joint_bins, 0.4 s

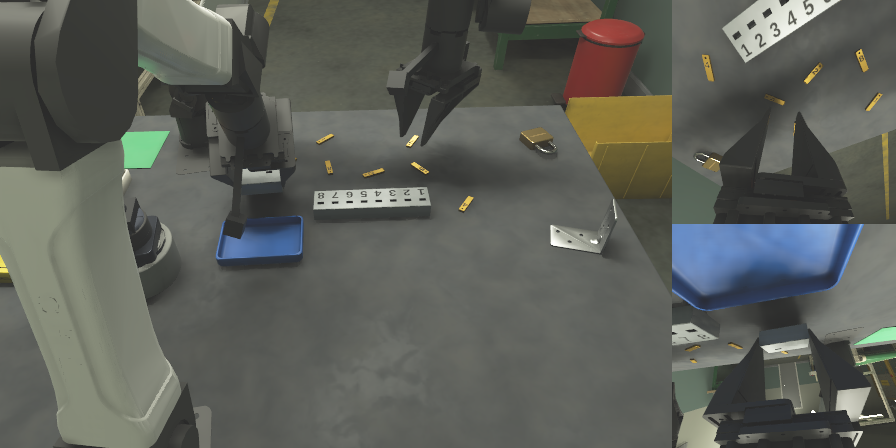R joints 74 15 112 19 83 -9, 161 107 34, 4 57 -82, -100 7 0, 60. L joints 20 31 79 74 88 60, 391 134 64, -8 -1 -100, -64 76 4, 34. Camera 205 -455 458, 8 73 -68, 99 -15 -5

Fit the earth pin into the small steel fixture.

101 83 153 123 130 133 169 184 161 65 147 203 198 114
